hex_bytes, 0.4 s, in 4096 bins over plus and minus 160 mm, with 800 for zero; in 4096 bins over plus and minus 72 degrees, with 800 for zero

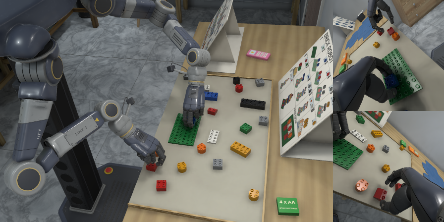R -139 919 790, 0 100 0, 94 0 -35, 43, tips 15 17 124, 24 76 125, 6 76 125, -10 40 66, -22 39 60. L 7 939 995, 0 100 0, 26 0 97, 37, tips 15 -20 124, 24 -73 125, 6 -72 125, -10 -42 56, -22 -41 51. Base. Camera 976, -6 67 74, 100 9 0

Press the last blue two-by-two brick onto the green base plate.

8008008008008008008C58008008008008008008008008008008008008008008007B3A4069480180E8588B97FF7F480180180380180080080180280386280C811856800800800
